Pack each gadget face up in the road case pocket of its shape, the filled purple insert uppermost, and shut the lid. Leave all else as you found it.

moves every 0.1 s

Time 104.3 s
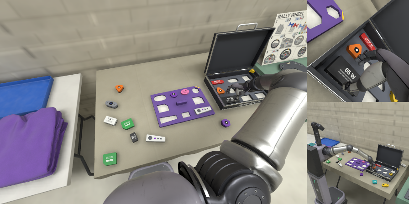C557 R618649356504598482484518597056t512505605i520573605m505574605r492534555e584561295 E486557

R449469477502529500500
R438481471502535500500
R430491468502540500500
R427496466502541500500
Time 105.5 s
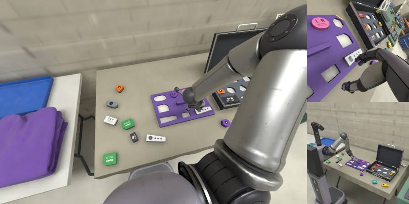C557 R549643328492600496592509538056t512505605i520573605m505574605r492534555e555529297 E486557

R424499467500541498500
R423500468500541498500
R423500468500541498500
R422500469499541498500e459522518
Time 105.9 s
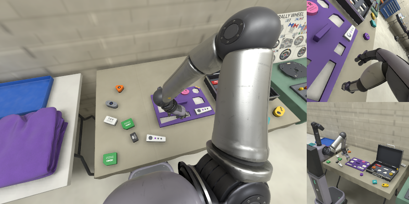C557 R528643319494600500600506499056t512505605i520573605m505574605r492534555e539533304 E486557

R422500469499541498500
R422500470499541499500
R422500470499542499500
R422500470499542499500
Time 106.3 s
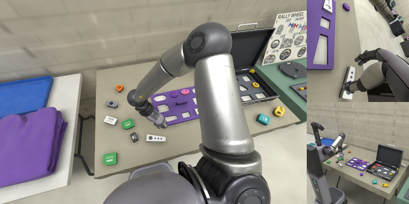C557 R500643308498600502586503449056t512505605i520573605m505574605r492534555e526540308 E486557

R422502471498542499500e466528507
R426508473498540499500e475539512
R435523477499535500500e480552515
R449536483499528500500e484557514
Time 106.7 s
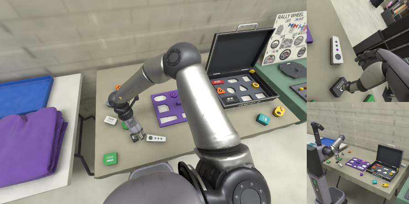C557 R478647299501600500558500418056t512505605i520573605m505574605r492534555e516552311 E486557

R468542490500518501500e488551510
R484537496e492535505
R494524500501504501500e496519502
R499512501
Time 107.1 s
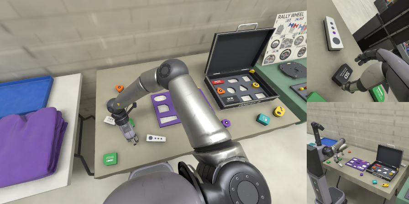C557 R472657297500600500548499412056t512505605i520573605m505574605r492534555e513565314 E486557

hold
hold
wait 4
R501500500
hold
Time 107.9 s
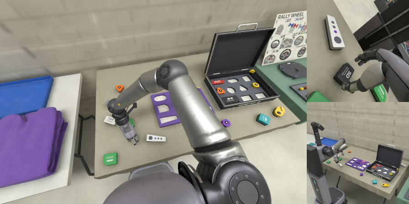C557 R472658297500600500548500412056t512505605i520573605m505574605r492534555e513566314 E486557

hold
hold
R500506500t500498500i500501500m500501500
R500512501t500499500
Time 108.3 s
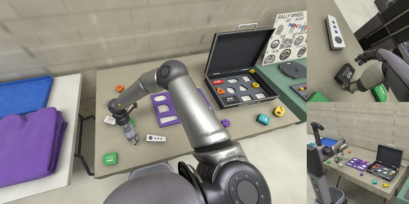C557 R472659297500600500548500412057t512504605i520574605m505574605r492534555e513566314 E486557

R500517501
R500518500
R500513499
R500507499
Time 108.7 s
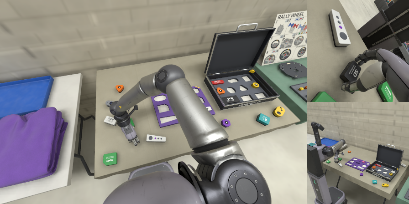C557 R472665298500600500548500412058t512504605i520574605m505575605r492534555e511570314 E486557

hold
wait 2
Rt500502500i500495500m500495500
hold
Rm500495500
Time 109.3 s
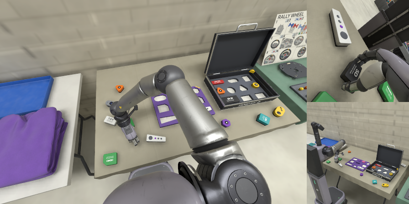C557 R472665298500600500548500412053t512505605i520571605m505571605r492534555e511571314 E486557

Rt500502500i500495500m500495500
Ri500495500m500495500
Ri500495500m500495500
Rt500502500i500495500m500495500
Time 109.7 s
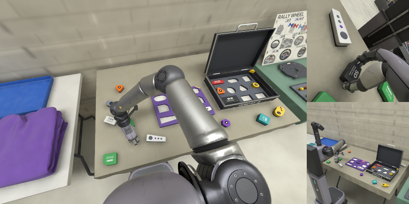C557 R472665298500600500548500412047t513506605i520566605m505566606r492534555e511571314 E486557

Rt500498500i500495500m500494500
Rt500501500i500499500m500499500
Rt500509499i499497499m500497498r500500498
Rt501518499i499495499m500496498
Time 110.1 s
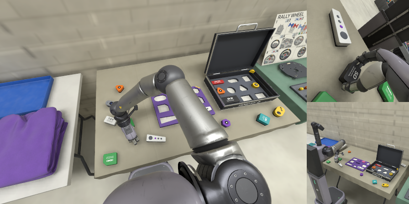C557 R472665298500600500548500412045t512505605i520563605m505563606r492534555e511571314 E486557

Rt501518499i499493499m500493498r500500497
Rt501518498i499490498m500491498
Rm500490498r500500498
Rr500500498
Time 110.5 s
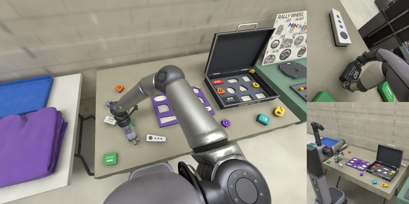C557 R472665298500600500548500412043t513508605i520563605m505563605r492534552e511571314 E486557

Rt501518498r500500498
hold
Rr500500498
R501493500500499500500
R503480501
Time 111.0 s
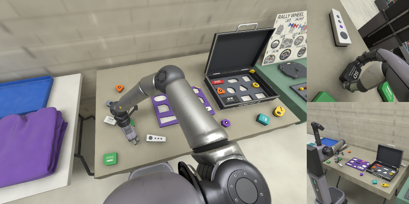C557 R472665298500600500548500412043t513507605i520563605m505563605r492534549e511570314 E486557

R515471506500493500500r500501498
R535468515500483500500
R554474524500473500500
R567484530500467500500
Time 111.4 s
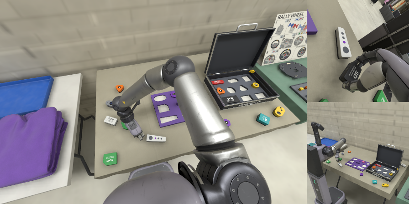C557 R481655302500600500560501420043t513507605i520563605m505563605r492535547e518562315 E486557

R573492532500464500500i500491499r499501499
R576497533500462499500
R577498533500462499500e538478497
R577499533500462499500
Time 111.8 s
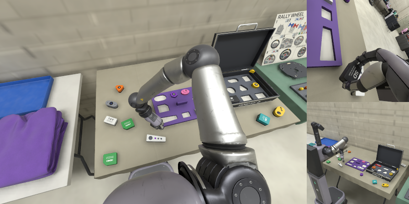C557 R502654311499600500585501447043t513507605i520563605m505563605r491536547e531555315 E486557

R577499533500462499500
R577500533500461499500
R576501533500462499500
R575503532500463499500
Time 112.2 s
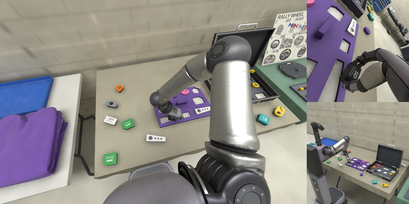C557 R527654322499600500599501486043t513507605i520563606m505563605r491536547e545548312 E486557

R564507527500468499500
R548513520500476499500
R529514512501484499500
R514510506
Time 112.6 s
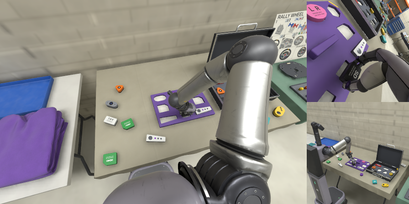C557 R548657331499600499598501522043t513507605i520563606m505563605r491536547e554547310 E486557

hold
hold
R500500499500500500500
hold
hold
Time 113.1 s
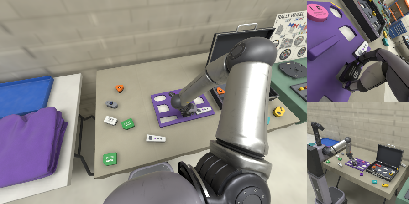C557 R549659332500600500597500525043t513507605i520563606m505563605r491536547e555548310 E486557

R501504501501501500500
R503509502501502500500
R503513501
R501512501501501500500
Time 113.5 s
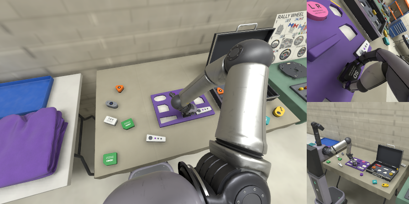C557 R550661332500600501597500523043t513507605i520563606m505563605r491536547e555550311 E486557

R500508500
hold
R499501499
hold
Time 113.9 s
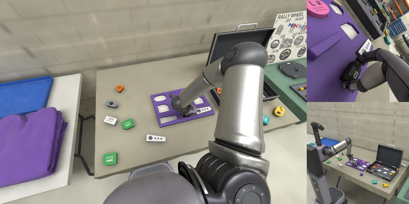C557 R550663333500600501597500523043t513507605i520563606m505563605r491536547e554552312 E486557

hold
Rt501514499i499493499m500493498
Rt500505500i500498500m500498500
Rt500499500i500501500m500501500
Rt500498500i500502500m500502500
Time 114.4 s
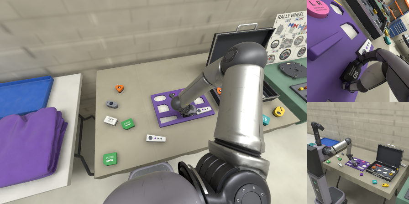C557 R550663333500600501597500523046t513505605i521564606m506563605r491536547e554552312 E486557

Rt500497500i500504500m500504500
Rt500496500i500505500m500505500
Rt500494500i500513500m500513500r500499504
Rt500497500i499513499m500514500
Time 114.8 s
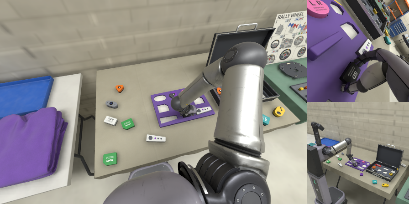C557 R550663332500600501597500523055t513501605i521569606m506568605r491536547e554552312 E486557

Rt500502500i499512499m499512500r501499504
Ri499503500m499508500r501499505
Ri500498500
Ri500496500m500502500r500499504
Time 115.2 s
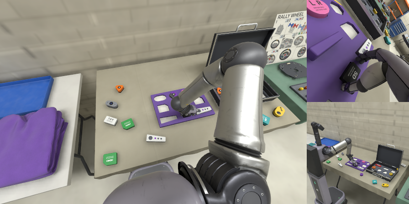C557 R550663332500600501597500523063t513503605i520577605m505580605r492534554e554552312 E486557

Rm501500500
Rm500499500
Rm500498500
Rm500497500
Rm500496501
Rt500504500i500497500
R499498500t500512500i500494501m500494501r500500498
R499492500t500509500i500494500m500496500
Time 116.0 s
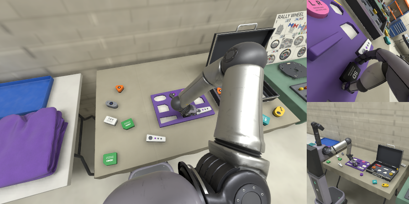C557 R550663333500600501597500523059t513505605i520574605m505578605r492533555e554552312 E486557

R499486499500501500500t500497500i500502500r500500501
R497484497500504500500t500494500
R492486493500508500500t500493499m500501500
R481487486500518500500t500497499
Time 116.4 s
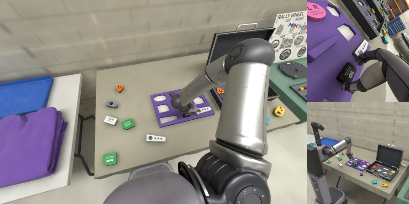C557 R549659332500600501598500520058t512504605i520574605m505574605r492533556e555549310 E486557

R471489479500529500500
R464492473499537500500t500501500
R461496470499541500500
R460498469499542500500
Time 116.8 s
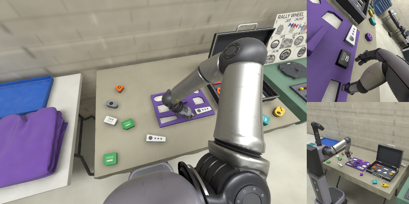C557 R539656324500600501599500483059t512503604i520575605m505575605r492533556e551550312 E486557

R460499469499542500500
R459499469499542500500
R459499469499542500500
R459499469499543500500
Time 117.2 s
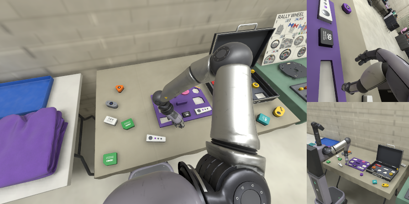C557 R528656316501600501583500445059t512504604i520575605m505575605r492533556e547554314 E486557

R460499469499543501500
R460499469500543501500
R460500469500542501500
R460500470500542501500
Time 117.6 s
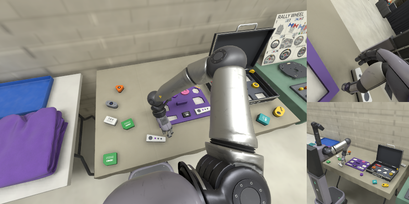C557 R513656305500600500543500410059t512504604i520575605m505575605r492533556e547556315 E486557

R462501472500540501500
R469504476500533500500
R477506482500525500500
R486506489
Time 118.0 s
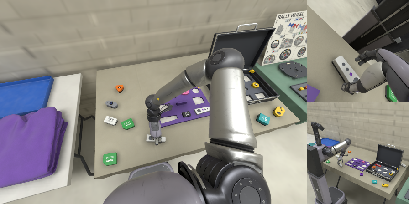C557 R503657297500600500508500400059t512504604i520575605m505575605r492533556e546558315 E486557

R493503495500507501500
hold
hold
hold
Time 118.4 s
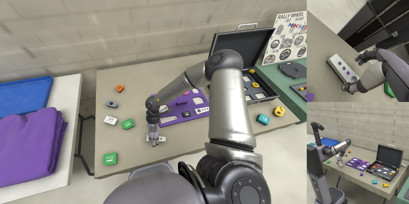C557 R501658295500600500499500400059t512504604i520575605m505575605r492533556e547559315 E486557

R499506499t500506500i500495500m500495500
R499512500
R499517500i500495500m500495500
R500517500t500505500i500495500m500495500
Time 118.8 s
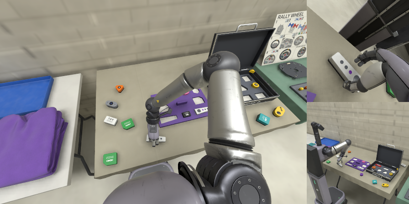C557 R501660296500600500499500400050t513508604i520571605m505571605r492533556e546561316 E486557

R500512499t500504500i500498500m500498500r500500499
Ri500497500m500497500
R499502499t500505500i500497500m500497499
Rt500499500i501500500m500499500
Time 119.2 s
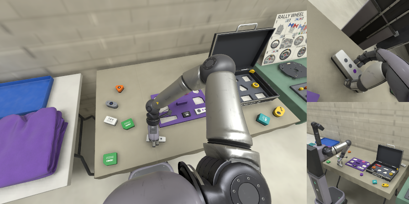C557 R501664296500600500499500400040t513514604i520566605m505566605r492533555e545564317 E486557

Rt500499500i501500500
hold
Rt500504500i500495500m500495500
hold
Rt500505500i499495500m500495500
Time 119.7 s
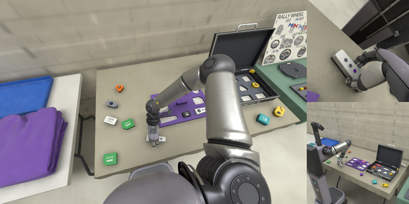C557 R501664296500600500499500400034t513516604i520562605m505562605r492533555e545564317 E486557

Rt500504500i500495500m501495500
Rt500504500i500495500m501495500
Rt500504500i500495500m500495500
Rt500503499i500499499m500499499
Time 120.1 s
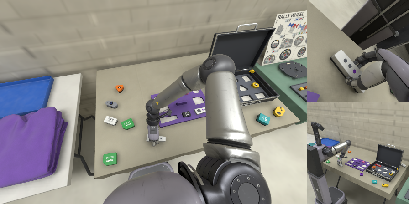C557 R501664296500600500499500400029t513517605i520559606m506559606r492533555e545564317 E486557

Rt501510498i499497499m499496498r500501499
Rt501516496i499494498m500494497r500500497
Rt501517496i499492498m500492497
Ri499491498r500500498
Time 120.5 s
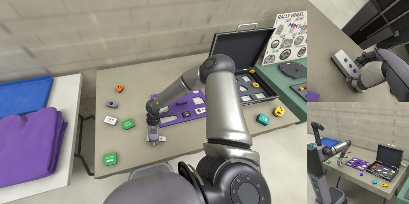C557 R501664296500600500499500400027t513519604i520559605m506559605r492534552e545564317 E486557

Rr500500498
Rm499492498r500500498
Rr500500498
R500494500e500495499
R501486502r500500498e503488497
